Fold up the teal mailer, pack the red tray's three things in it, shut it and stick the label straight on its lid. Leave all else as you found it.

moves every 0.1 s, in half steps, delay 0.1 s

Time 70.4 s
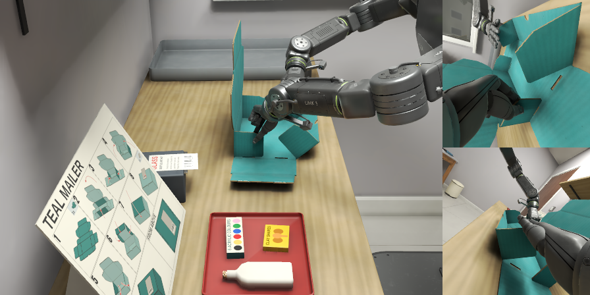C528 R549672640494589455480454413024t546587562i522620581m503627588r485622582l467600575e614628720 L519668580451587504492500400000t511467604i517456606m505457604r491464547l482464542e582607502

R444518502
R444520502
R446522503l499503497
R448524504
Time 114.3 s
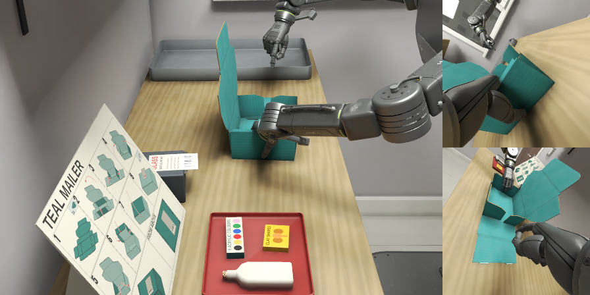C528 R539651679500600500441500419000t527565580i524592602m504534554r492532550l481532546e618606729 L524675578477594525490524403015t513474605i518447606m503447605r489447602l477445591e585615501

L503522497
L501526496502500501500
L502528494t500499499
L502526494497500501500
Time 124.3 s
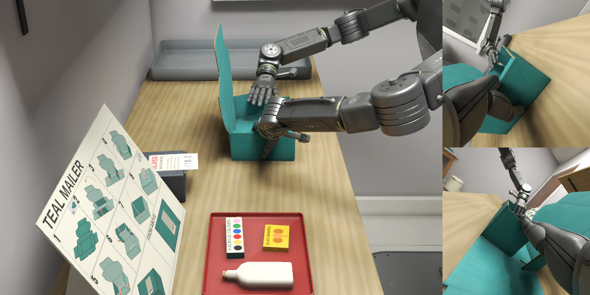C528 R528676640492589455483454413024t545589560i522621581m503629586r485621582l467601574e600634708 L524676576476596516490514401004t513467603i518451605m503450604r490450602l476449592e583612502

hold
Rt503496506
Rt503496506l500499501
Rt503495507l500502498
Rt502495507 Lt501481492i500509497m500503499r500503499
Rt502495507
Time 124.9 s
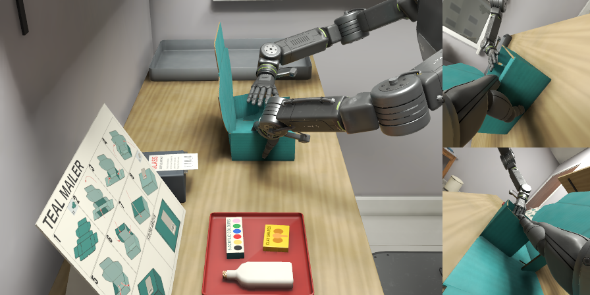C528 R528676640492589455483454413024t547588561i522621581m503629586r485621582l467601574e599634708 L524676576476596516490514401005t513467603i518451605m503450604r490450602l476449592e583612502

R503516499503498499500l500500499 L502504501499496502500
R503518499501494492500t501495507l500500499 L502500501502490501500
R505520497500492487500t501496506 L502498501506488500500
R509520497499490485500 L501496498515490501500
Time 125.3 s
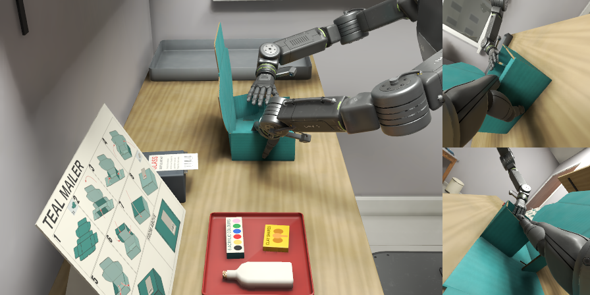C528 R528676640496589454483454413025t548587562i522621581m503629586r485621582l467602572e599634707 L524676576475596516492515401005t513468604i518451605m503450604r490450602l476449592e583612502

R511520497500490487500 L501496498519494500500
R514520496500492487500t502496505 L499498497521496501500t502480491i499508497
R514520496499494489500 Li499507497m500502499
R512518496501494492500t503495506 L499500496512498502500i499505498m500501500l500503500
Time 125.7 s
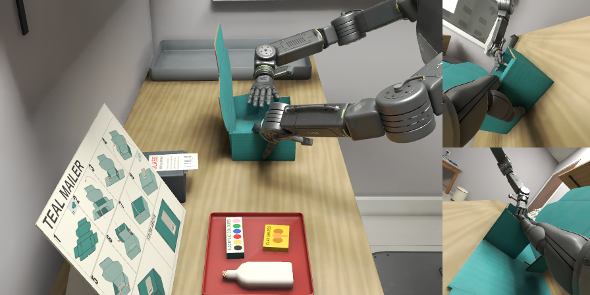C528 R530677640505588453483454413024t546588561i522621581m503629586r485621582l467603571e597634705 L524676576476594523495523403005t513470604i518453604m503451604r490450602l477448592e586615500

Rt503494507 L497500495508498501500
Rl500501500
R508518496503498499500t504494506 Lt502478490
Rt505494505l500499502
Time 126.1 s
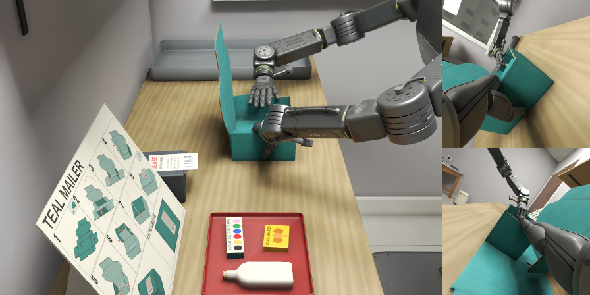C528 R530677640508588453483454413025t544587564i522621581m503629586r485621582l467605570e596634704 L524675576475594524495524403006t513470604i517453604m503451604r490450601l476447592e586616500

Ll501505499
Rt507494504l500497503
Rl500497503
Lr500503498l500503499
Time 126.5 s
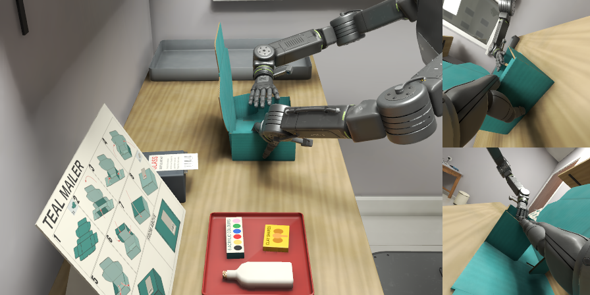C528 R531677640509588453483454413025t544587564i522621581m503629586r485621582l467602573e596634704 L524675576475594524495524403006t513470604i517452604m503451605r490450601l477447592e586616500

Rt508494504l499501499 Lt502477490
Rt508494504 L499502496t502479491i500504499l499501500
R506518496502498501500t508494504l499501498 Lt501482493i500503499m500499500r500502499
Rl500501499 L501502496t501484493i500502499l499501500
R508518494503496499500l500501498 Lt501485494i500501499
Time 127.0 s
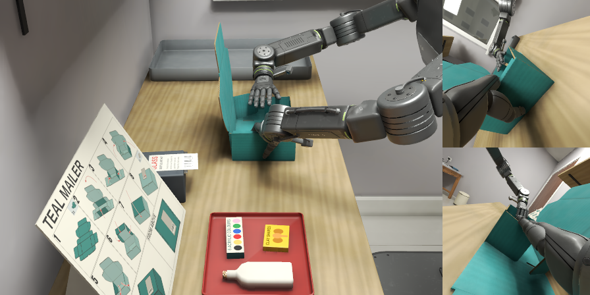C528 R531677640509587452483454413026t548586563i522621581m503629586r485621582l466603572e596634704 L524675576475594524495524403006t513470604i518452605m503450605r489450601l476446592e586616500

R508520494t506495503l500500499 Li500501500m500502499r501502499l500502500
R508520494503496499500t504496503l500498502 Lt501486495i500501500
Rt505496503l500500499 L501502496506498500500i500501500r500501499
Rl500501497 Lt501487496m500501500
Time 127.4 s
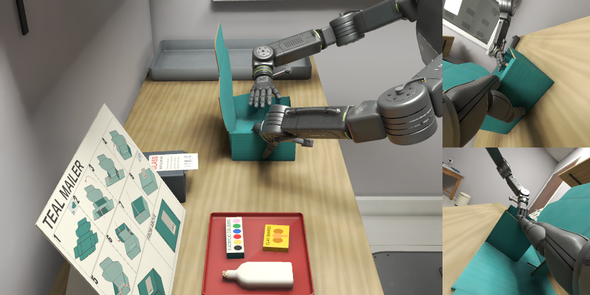C528 R531677639511587452483454413026t548586563i522621581m503629586r485621582l467601574e595634704 L524676576475594525495524403007t513470604i518451605m503450604r490450601l476445592e586616500

Rt504496504l500502496
Rt500497504l500502496 Lr501500500
Rt500497505l499502496 L499502496l501503500
Rl499502496 Li500500499
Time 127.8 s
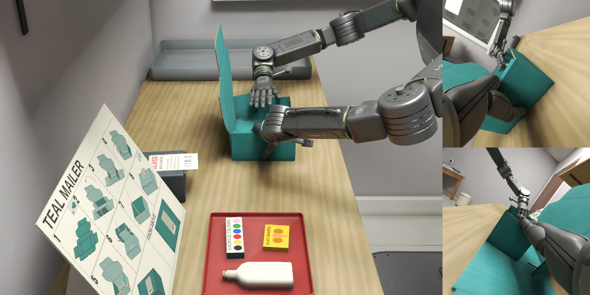C528 R531677639511587453484454413025t548587562i522621581m503629586r485621582l467602573e595634704 L524675576475594525496525403007t513470604i518451605m503450605r489449601l476445592e586616500

Rt502496505l499502495
Rl499502495 Lr499500500l500502500
Rl499502495 Li500501500
Rt503495505l500502495 L501506496
Rl500502494 L501514496
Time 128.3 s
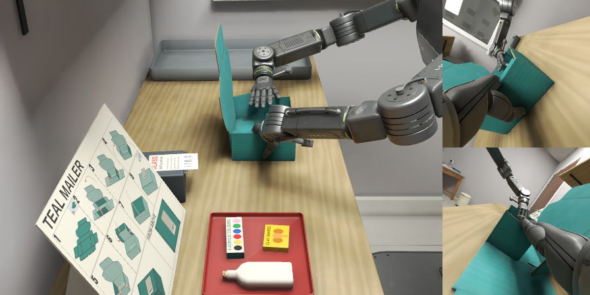C528 R531677639510587453484454412024t546588562i522621581m503629586r485621582l466603571e595634704 L524675576475594525496525403007t513470604i518450604m503450605r490448601l477444592e586616500

Rt502496505l500500497 L501518496m500501499r500501499
Rt504495505l500501495 L501524496504498501500l500502500
Rt504495505 L500526494500498500500
Rt503496505l500502498 L500526494497498501500i499505499r500499501
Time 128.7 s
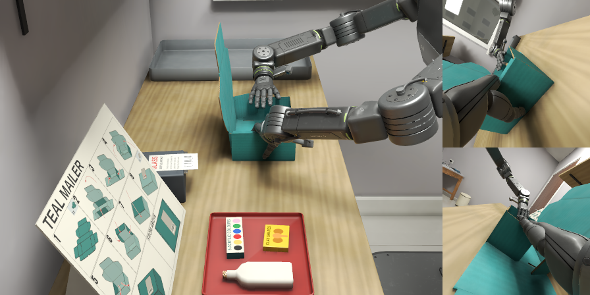C528 R531677639511587452484454413025t545588562i522621581m503629586r485621582l466605566e595634703 L524676576475594525496525403007t512470604i518451604m503450604r489449601l476444592e586616500

L501526492494498500500r500498501
Rt502496505l500500502 L499526491493500502500e497496501
Rt501496505l500499502 L499526491494500500500r501500500
Rt500497505l500498503
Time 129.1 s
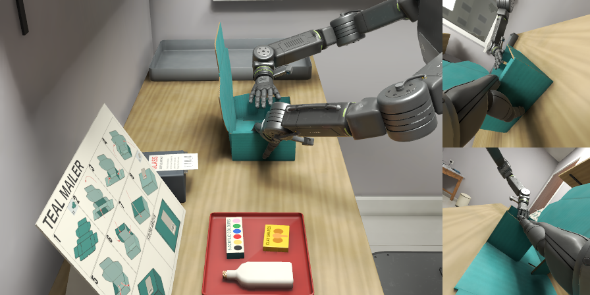C528 R531677639511587452484454413024t544588562i522621581m503629586r485621582l466607566e595635703 L524676576475595520496520402006t512468604i517451605m503449604r489447601l476444592e586615500

Rt502496505 L501526492i500505498
Rt502496505l499499503
Rt501496505l499499502
Rt500497505l500499502
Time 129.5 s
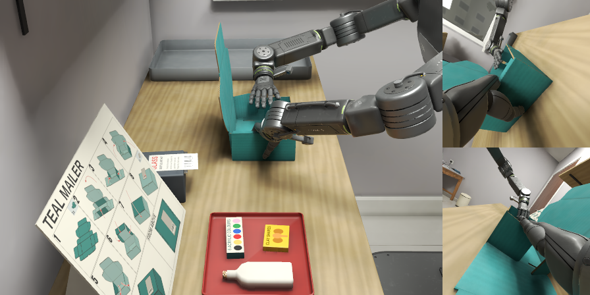C528 R531677639511587452484454413024t543588562i522621581m503629586r485621582l466605568e595635703 L524676576475595519496519402006t512468604i517450605m503449604r490447601l476444592e585613500

Rl500498502
Rt500497505
Rt501496505l500499501
Rl501499501
R501512496t503496505l501499501e501496503
R501492496t503496505l501499501e501486511 L500526494506498502500
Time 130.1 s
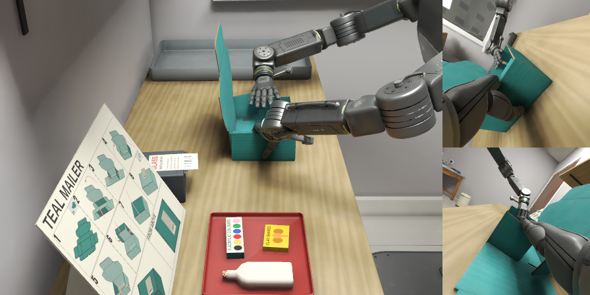C528 R531677639511587452484454413024t542588562i522621581m503629586r485621582l466603571e595635703 L524676576475595519496519402006t512468604i517450605m503449604r490447601l476444592e585613500

R502474494503504499500l501499501 L499524496510498501500
R502466494505516497500l500500501 L501522498512500502500
R504468495508532496500t501497502 L501520498513500500500
R504472495509542497500t501499501l499501499 L501514498511500499500
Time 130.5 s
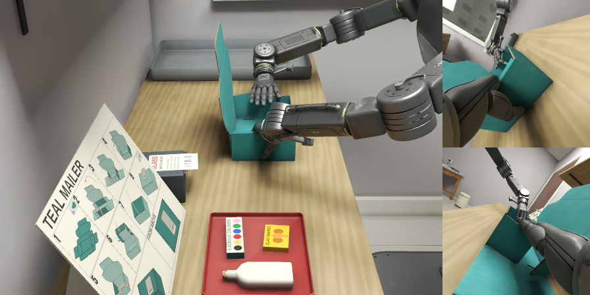C528 R532675639511588453483455412027t544586566i522621581m503629586r485621582l467602572e596632706 L524676576475594521497521402006t513468604i517451605m503449604r490447601l476444592e586615500

R503478497510548495500t500500499 L502508501
R503480497510550495500t501501499
R505480497510550495500t501502497
R505478497510550495500t502502496 Lr499500500
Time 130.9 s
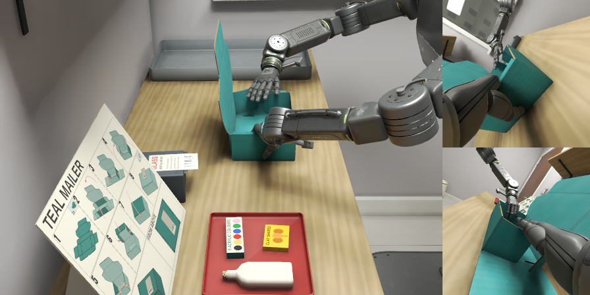C528 R532671639502591458459462417028t545585567i522621581m503629586r485621582l466603571e601628713 L524676575476593526496526403006t513468604i517451605m503449604r490447601l476445592e587616499

R506478496510550495500t501502496
R506480496510550495500
R506480494510548495500
R504480495508548494500
